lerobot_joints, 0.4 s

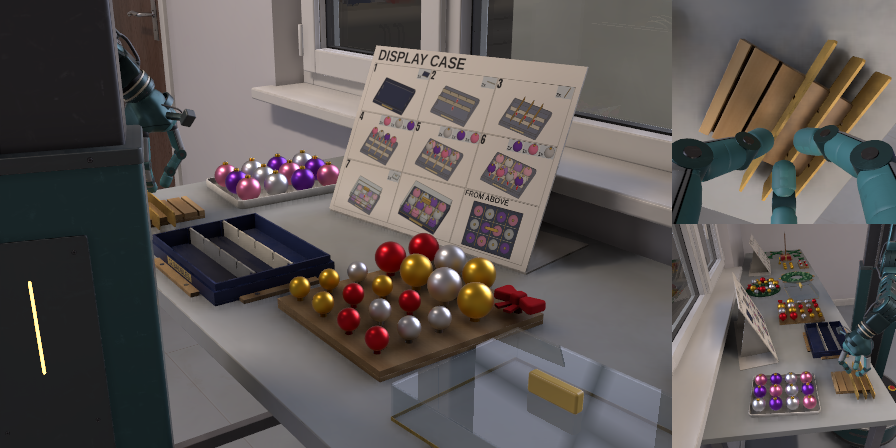R joints 9 12 72 -38 -70 -105, 457 -121 67, 0 0 -100, -27 96 0, 19, tips 0 -18 153, 15 9 153, -15 9 153. Torso joints 834. Base. Camera -930 -131 449, 92 -21 -33, -23 -97 -3
{"j1.pos": 8.6, "j2.pos": 12.2, "j3.pos": 71.5, "j4.pos": -38.4, "j5.pos": -69.8, "j6.pos": -105.0, "grip.pos": 13, "thumb_x.pos": 0.0, "thumb_y.pos": -18.0, "thumb_z.pos": 152.5, "index_x.pos": 15.1, "index_y.pos": 8.7, "index_z.pos": 152.8, "middle_x.pos": -15.3, "middle_y.pos": 8.8, "middle_z.pos": 152.8, "t1.pos": 833.6, "forward.pos": 0.0, "left.pos": 0.0, "turn_left.pos": 0.0}

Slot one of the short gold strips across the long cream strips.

{"j1.pos": 8.7, "j2.pos": 12.5, "j3.pos": 69.0, "j4.pos": -38.9, "j5.pos": -67.9, "j6.pos": -103.5, "grip.pos": 13, "thumb_x.pos": 0.0, "thumb_y.pos": -18.1, "thumb_z.pos": 152.5, "index_x.pos": 15.3, "index_y.pos": 8.5, "index_z.pos": 152.7, "middle_x.pos": -15.6, "middle_y.pos": 8.7, "middle_z.pos": 153.0, "t1.pos": 833.6, "forward.pos": 0.0, "left.pos": 0.0, "turn_left.pos": 0.0}
